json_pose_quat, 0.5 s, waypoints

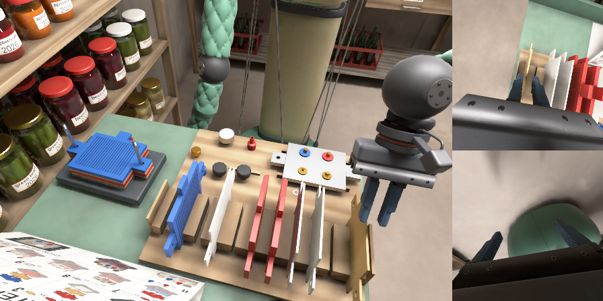R 267 -297 199, -36 34 -87, -87 -46 18, 110. L 795 287 1006, 46 5 -88, 12 -99 0, 19. Base. Camera 1115 158 1441, -62 -25 -74, -37 93 -1
{"right": {"position": [0.267, -0.297, 0.199], "rotation": [0.049, -0.816, 0.519, 0.250], "gripper": 0.110}, "left": {"position": [0.795, 0.287, 1.006], "rotation": [0.012, -0.969, -0.060, -0.240], "gripper": 0.019}, "base": [0.000, 0.000, 0.000]}

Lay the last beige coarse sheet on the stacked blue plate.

{"left": {"position": [0.795, 0.287, 0.972]}}
